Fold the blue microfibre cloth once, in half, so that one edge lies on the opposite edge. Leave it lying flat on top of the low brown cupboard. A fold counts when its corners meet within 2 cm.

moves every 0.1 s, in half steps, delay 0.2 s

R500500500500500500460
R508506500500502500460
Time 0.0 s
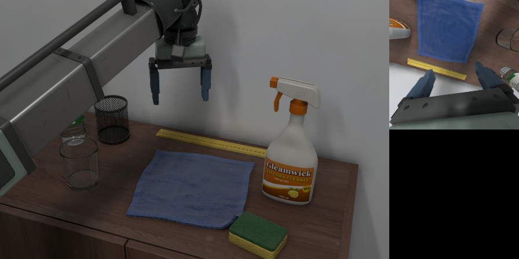C532 R495622475500600500402500482094e481571456

R518514499500506500460
R538532499500512500500
R558550498500516500460
R574562497500520500460
R582568495500524500465
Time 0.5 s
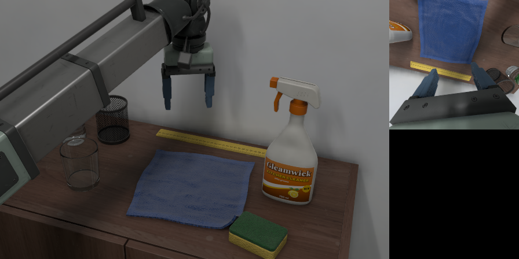C532 R502628475500600500401500490068e487576456

R586572495500526500500
R586570495500524498500
R578568497500522498500
R570570497500518500500
R552558496500514500500
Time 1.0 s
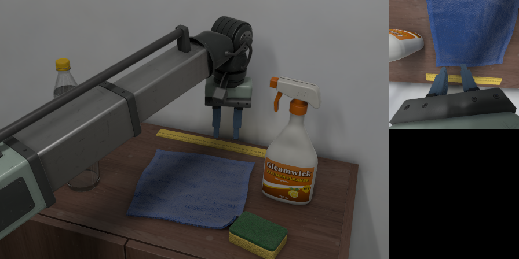C532 R524647474500600500401500511033e507592456

R534544497500508500500
R516524499500504498500
R506510500
hold
hold
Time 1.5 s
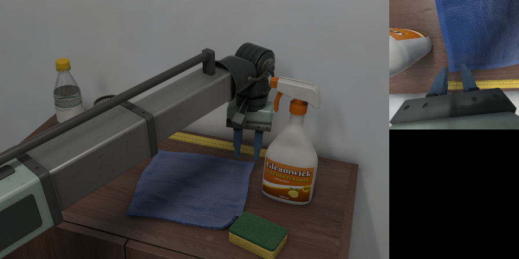C532 R532657473500600500402500518033e514601456

R500498500
R500502500500506500500
R500508500500518500500
R500510500500518500500
R500512500
R500512500
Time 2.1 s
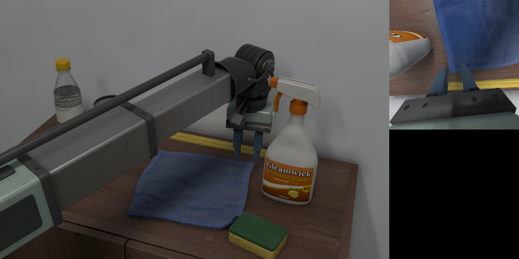C532 R532658473500600500403500526033e514602456

R500512500
R500512500
R500512500
R500512500
R500512498
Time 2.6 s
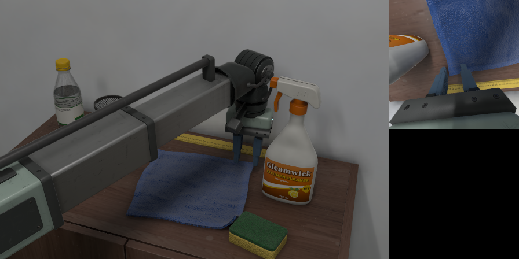C532 R532661473500600500404500527033e514605456

R500512498
R500510500
R500510502
R500512500
R500512500
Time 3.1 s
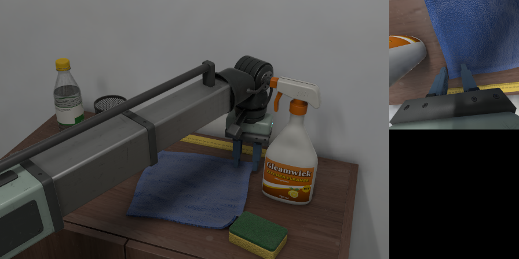C532 R532664473500600500404500527033e514607456

R500512500
R500500500
hold
hold
hold
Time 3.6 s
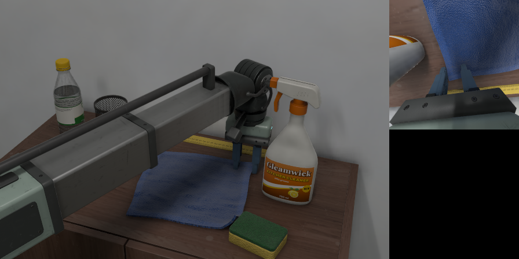C532 R532665473500600500404500527033e514608456

R500500500
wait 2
R502504500
R500506500500500500492
R498506500
R494506502500500500490
R492504502500500500490
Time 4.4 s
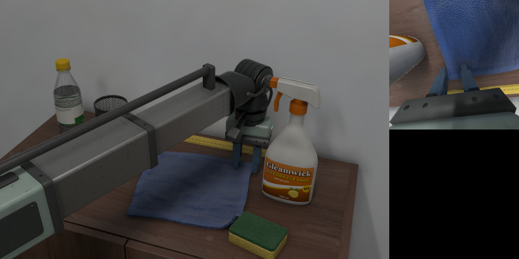C532 R532665473500600500404500527032e514609456

R490504502500500500490
R490506504500500500491
R490506504500500500494
R492504502500500500495
R494506502
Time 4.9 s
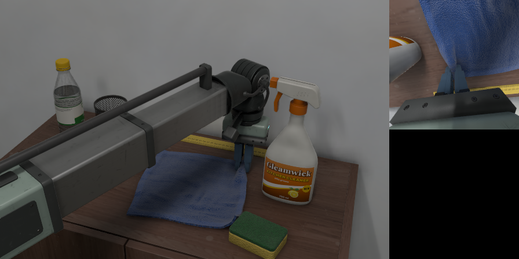C532 R530665474500600500404500527008e512608456

hold
hold
hold
R496492502500500500490
R492476502
R486454505
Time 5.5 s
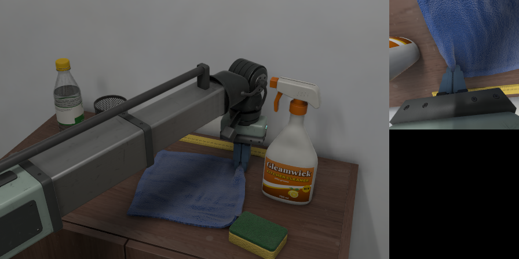C532 R529665474500600500404500527005e512608456

R480438505
R466438507496500490500
R454448510493498478500
R442462514493494472500
R436474514493494470500
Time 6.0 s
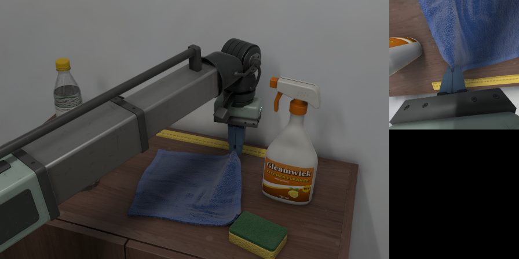C532 R523652476505600498404505527005e501596459

R433492517491494468500
R435506516491494468500
R435518516493494470500
R440524514493496474500
R452524512495496480500
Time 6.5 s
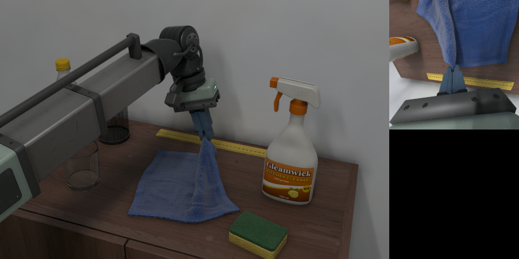C532 R506648480532594492408533520005e471598464

R468520509497496486500
R484512503498498492500
hold
hold
hold
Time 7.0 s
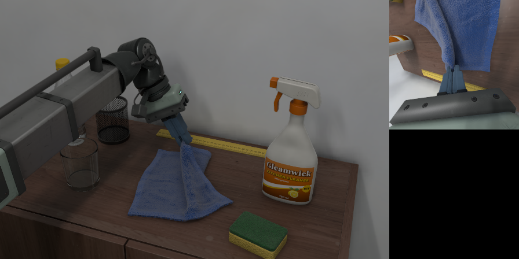C532 R497653482545589490413546516005e459604466

R494506502
R486512505500500498500
R474520509500500494500
R468526509500500494500
R468526507498498496500
R474520507
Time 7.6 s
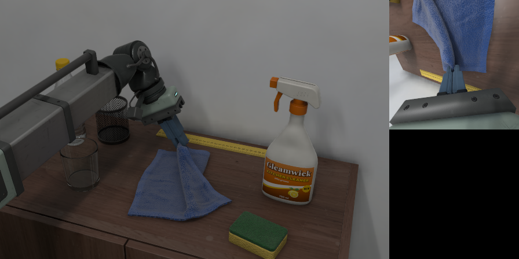C532 R493656483547587490414548516005e454608467

R478514507500500498500
R484510505500500498519
R490506502
R496502500
hold
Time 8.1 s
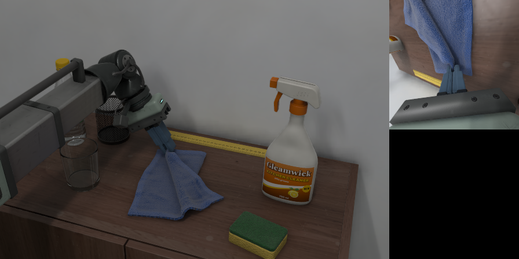C532 R487661485549587489415550515005e449612468

hold
hold
hold
hold
R498500500502502508500
R496500502505502516500
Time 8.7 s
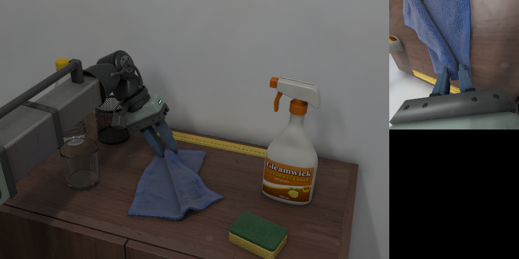C532 R487661484549586489415550515024e449612468

R494500502505500524500
R492500502507500530500
R490498502507500534500
R488498502507500534500
R482500503507500532500
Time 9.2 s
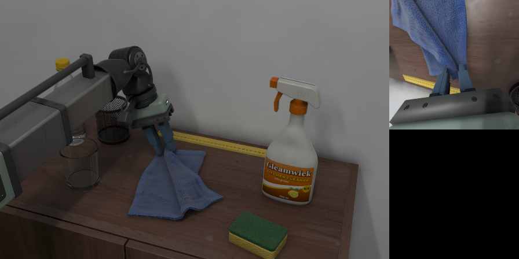C532 R485660485526596494405526518024e457607466

R476502505507500532500
R474504505507500530500
R478508505505500524500
R482516503503500514500
R490516500500500506508
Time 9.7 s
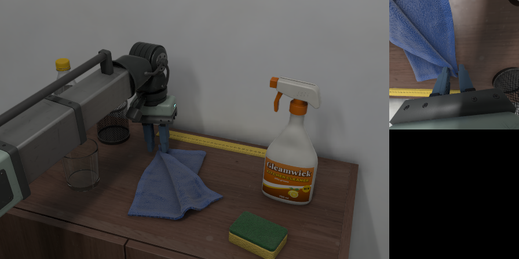C532 R479662486501600500402501519024e466605465

R500500496500496502500
R510476490500492500500
R521450475500484500500
R533436463500476500500
R538446457500470500500
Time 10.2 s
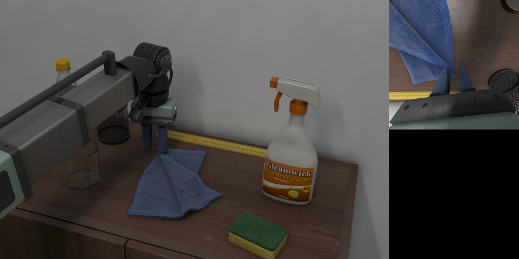C532 R481658484500600500401500513031e468602462

R540468454500464500500
R540484452500462498500
R544490448500460498500
R544492448500462500500
R546492448498462500500
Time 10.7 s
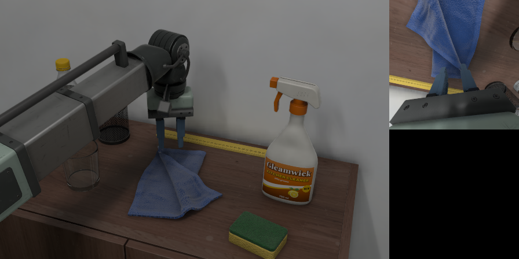C532 R491649471500600500402500481032e477595451

R544492450498462500500
R546492448500460500500
R542494450500462500500
R540500452500462498500
R540516454500466498500
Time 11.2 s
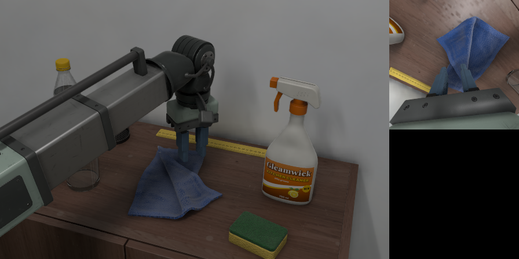C532 R503647458499600500415500448032e487593439

R536532459500470500500
R527536469500478500500
R515532481500486500500
R508518492
hold
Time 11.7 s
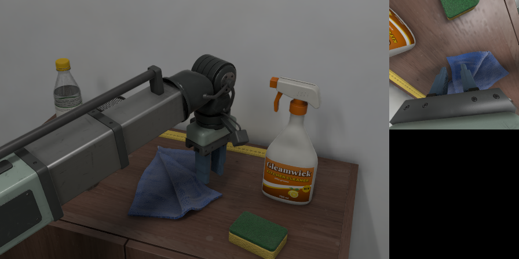C532 R511654449500600500430500429032e494599431

R500500500
hold
R500502500500498500500
R502514502500492500500
R506528502500488500500
R506540502500486500500
R504544502498488500500
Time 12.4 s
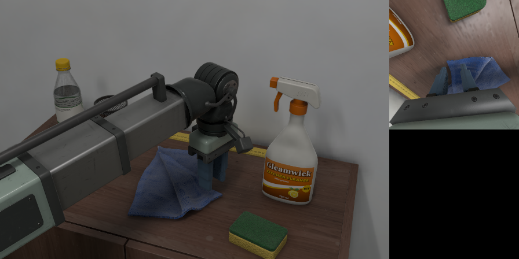C532 R512658449500600500434500425032e494602431

R502536502
R502524500500498498492
R498510496
R496504492500500500490
R494504492
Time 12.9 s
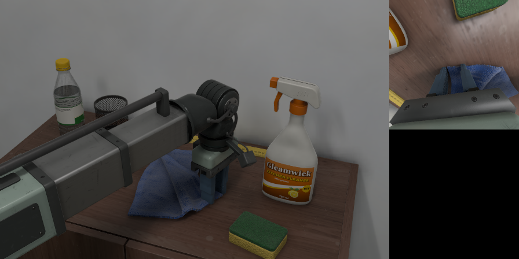C532 R512665448500600500438500422031e495609431

R496504492500500500490
R494504492500500500490
R494504492502500500492
R496504494502500500494
R498504496
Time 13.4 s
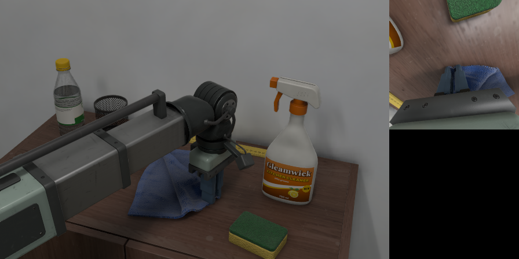C532 R511665447500600500438500422008e493609429

R498504498
hold
hold
R498492498498500500490
R494474498
R488452498
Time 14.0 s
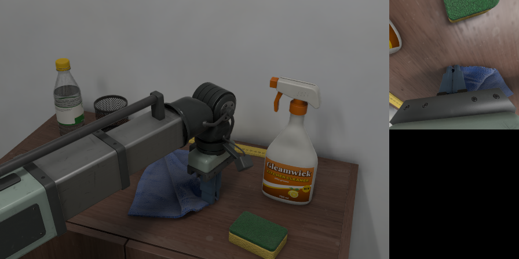C532 R511665446500600500438500421004e493608429

R484438499502502498500
R482446499504512496500
R480462499508522492500
R476472497510530490500
R474478495510532488500
